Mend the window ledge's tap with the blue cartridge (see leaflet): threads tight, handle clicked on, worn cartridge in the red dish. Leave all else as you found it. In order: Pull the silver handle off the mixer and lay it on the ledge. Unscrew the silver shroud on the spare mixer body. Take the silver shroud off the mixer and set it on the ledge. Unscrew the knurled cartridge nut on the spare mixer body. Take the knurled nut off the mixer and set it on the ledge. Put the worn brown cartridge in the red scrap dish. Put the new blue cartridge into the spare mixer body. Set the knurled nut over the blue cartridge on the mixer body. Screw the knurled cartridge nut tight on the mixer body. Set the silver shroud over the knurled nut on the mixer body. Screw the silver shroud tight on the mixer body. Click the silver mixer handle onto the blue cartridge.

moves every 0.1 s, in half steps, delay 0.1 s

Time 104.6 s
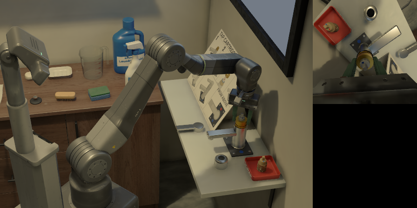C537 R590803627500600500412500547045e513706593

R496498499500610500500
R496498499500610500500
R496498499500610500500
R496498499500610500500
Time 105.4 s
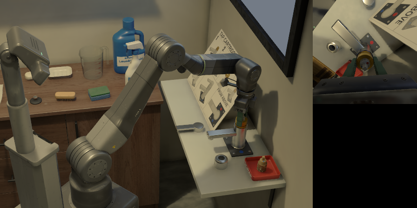C537 R590803627500600500552500585045e513706593

R496498499500608500500
R498498499500596500500
R498498499500584500500
R498498499500578500500
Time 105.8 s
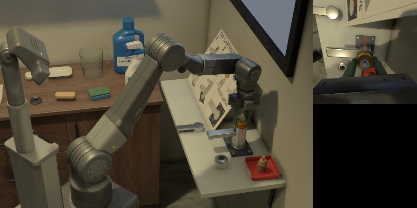C537 R590804627500600500596500528045e513706593

R496498501500578500500
R496498499500578500500
R496498499500572500500
R496498499500546500500
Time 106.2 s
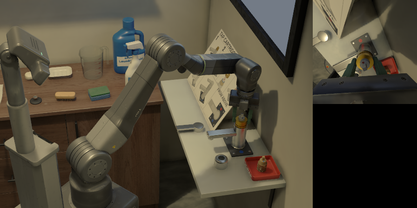C537 R590803627500600500596500473046e513706593

R497498501500518500500
hold
hold
R498498499500524500500
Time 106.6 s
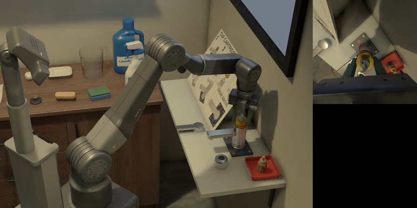C537 R590803627500600500592500461045e513706593

R498498499500542500500
R496498499500534500500
hold
hold
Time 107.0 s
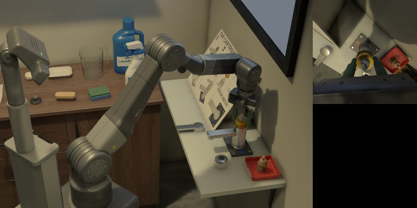C537 R590803627500600500583500444045e513706593

R496498499500504500518
hold
hold
hold
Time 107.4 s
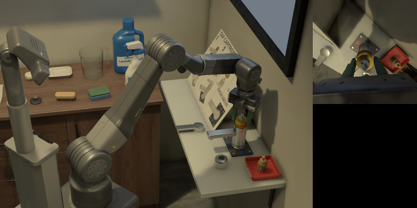C537 R590804627500600500582500443059e513706593

R498494499500498500500
R498470499500480500500
R498444499500460500500
R496428499501444498500
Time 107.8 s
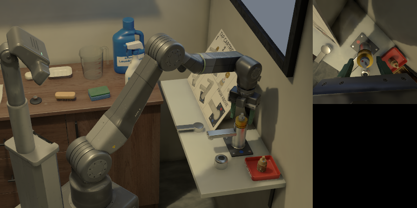C537 R590800627500600500587500451063e512705592

R494428494500432500500
R487448483500418500500
R479472474500404500506
R474492466500394500500
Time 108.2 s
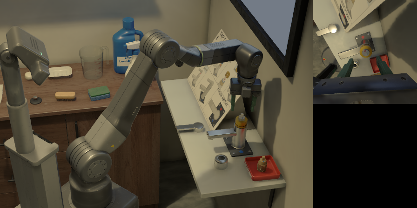C537 R588787625500600500600500504063e508701589

R471504461500390500500
R468512457500388500500
R468514457500386500500
R468514457500384500500
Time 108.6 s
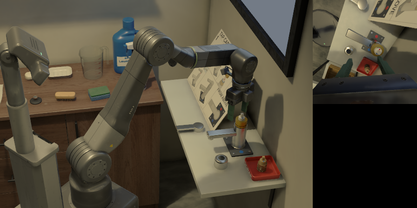C537 R582789617500600500565500576069e503695584

R467514459500384500500
R467516459500386500500
R469520460498386499500
R472526463498386499500
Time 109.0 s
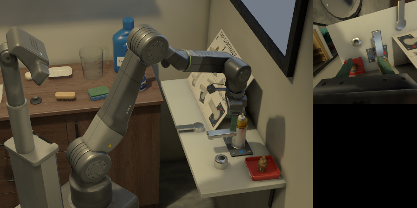C537 R576792608500600501485499599069e499691579

R474532466500386500500
R477540469500386500500
R479550474500386500500
R485564482498388499500
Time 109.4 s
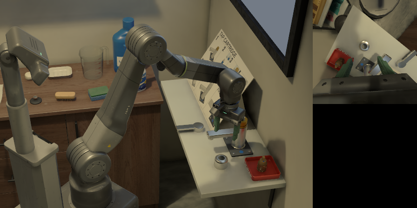C537 R571800601500600500416500554069e498690577

R491572489498396499500
R495562496500418500500
R496546499500442500500
R496524499500470500500
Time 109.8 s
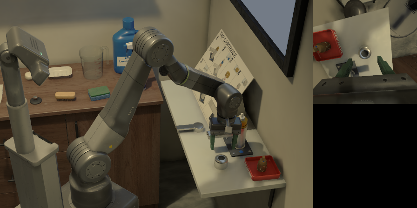C537 R570814599500600500401500489069e503693579

hold
R498498499
R498498499501500498500
hold
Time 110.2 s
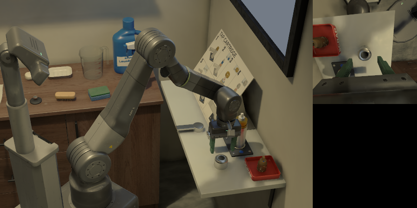C537 R569817599500600500402500481069e505695580

hold
R498520499
R499544497
R499560497
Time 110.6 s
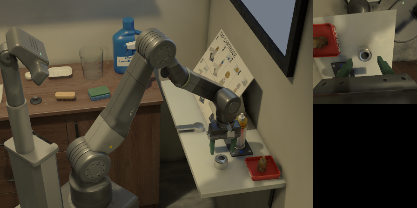C537 R570820599500600500402500480069e505695580

R498560499
R498548499
R498532499
R498516499
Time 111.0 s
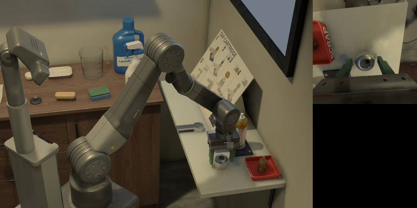C537 R570831599500600500402500480069e512701584

hold
hold
hold
R498498499500500500460
R498498499500500500460
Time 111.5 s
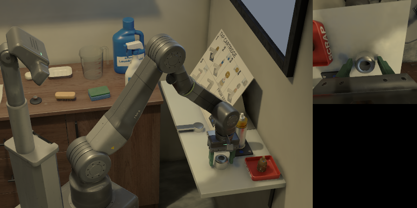C537 R570833599500600500402500480069e513702585

R498498499500500500460
R498498499500500500460
R498498499500500500490
R498498499500500500490
R498484499500498500490
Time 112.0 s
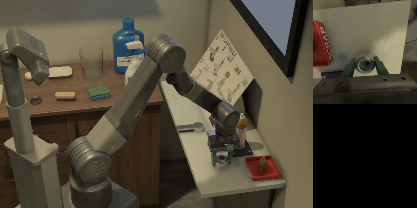C537 R570833599500600500402500480051e513702585

R498460499500496500500
R496428499500488500500
R496400499500478500500
R499384504500470500500
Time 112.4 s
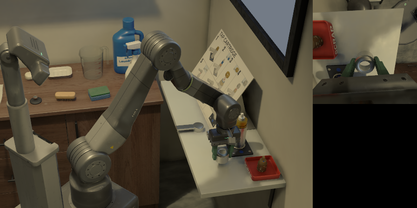C537 R570822599500600500403500474051e509698582

R503380510500466500500
R516386527500456500500
R534400550500442500500
R549420572500430500500
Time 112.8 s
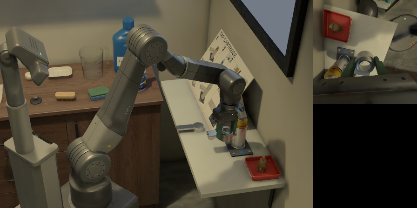C537 R573797603500600500415500447051e498690577

R559442588500424500500
R559462588500426500500
R553476580501434498500
R539494558503446499500
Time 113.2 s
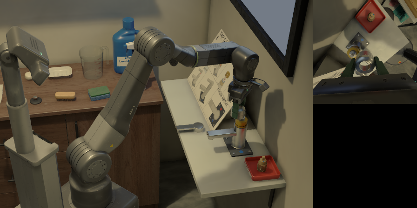C537 R585786621499600499455499411051e504696585

R521518532503460499500
R508526513500474500500
hold
hold
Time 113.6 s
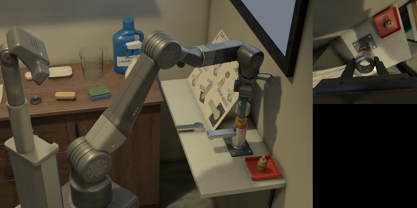C537 R590789627499600499480499402051e509702590

R496498499
hold
hold
R498516499
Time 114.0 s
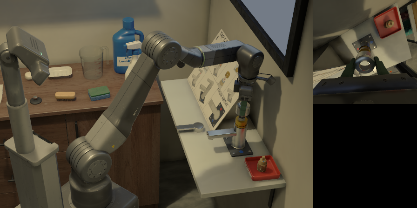C537 R590789627500600500480499402051e510703591

R498532499
R498536499
R496532499
R496526499
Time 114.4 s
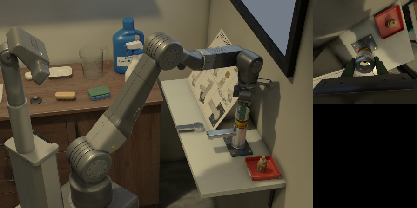C537 R590796627500600500480499402051e511704591

R498518499
R498510499
hold
hold
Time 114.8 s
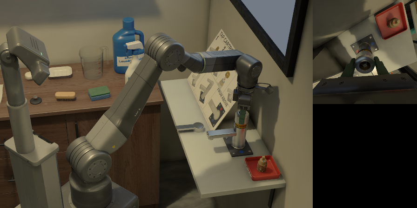C537 R590800627500600500480499402051e512705592

hold
R496506499
R498516499
R498520499
R498518499501508498500
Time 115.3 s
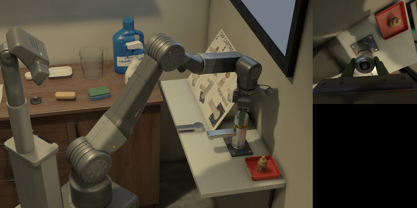C537 R590802627500600500480499402051e512706592

R498512499501544498500
R498504499500582500500
R498504499500602500500
R498504499500608500500
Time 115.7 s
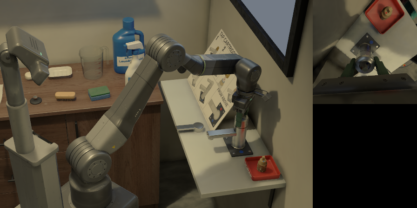C537 R590804627500600500443500418051e513706593

R498504499500608500500
R498504499500608500500
R498504499500608500500
R498504499500608500500
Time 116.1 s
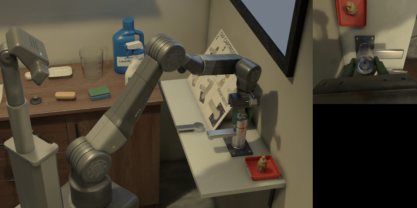C537 R590804627500600500401500483051e513706593

R498504499500608500500
R498504499500608500500
R498504499500608500500
R498504499500608500500
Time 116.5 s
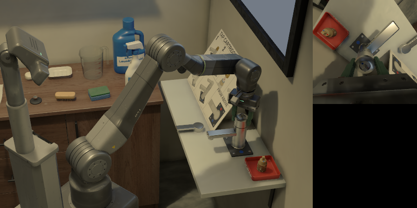C537 R590804627500600500419500558051e513706593

R498504499500608500500
R498504499500608500500
R498504499500608500500
R498504499500608500500
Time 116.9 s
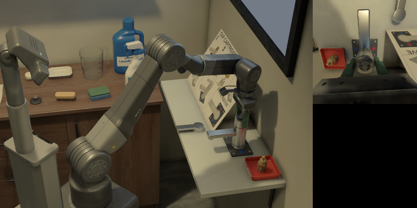C537 R590804627500600500484500599051e513706593

R498504499500608500500
R498504499500608500500
R498504499500608500500
R498504499500608500500
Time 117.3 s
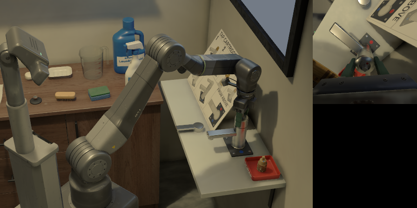C537 R590804627500600500559500581051e513706593

R498504499500608500500
R498504499500600500500
R498502499500564500500
hold
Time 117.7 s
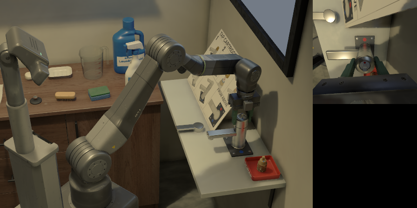C537 R590804627500600500598500520051e513706593

hold
hold
R498504499500500500514
hold
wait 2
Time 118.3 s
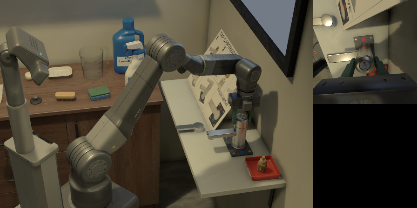C537 R590804627500600500599500516056e513706593

hold
R496496499
R496496499500478500500
R498496499500436500500
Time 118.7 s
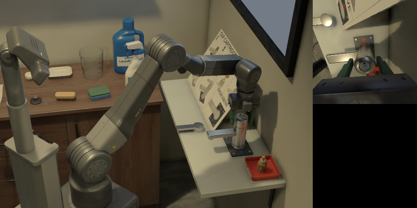C537 R590805627500600500598500518065e513707593

R498498499500406500500
R498498499500396500500
R496498499500394500500
R496498499500394500500
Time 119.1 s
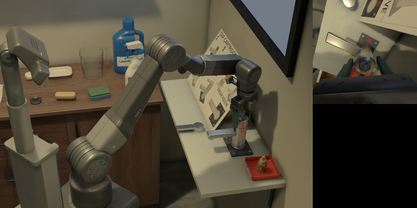C537 R590805627500600500565500576065e513707593

R498498499500394500500
R498498499500394500500
R498498499500394500500
R498496499500394500500
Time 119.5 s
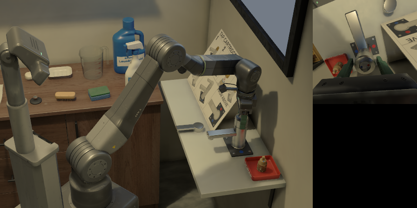C537 R590805627500600500492500600065e513707593

R498496499500394500500
R498498499500394500500
R498498499500394500500
R496498499500396500500
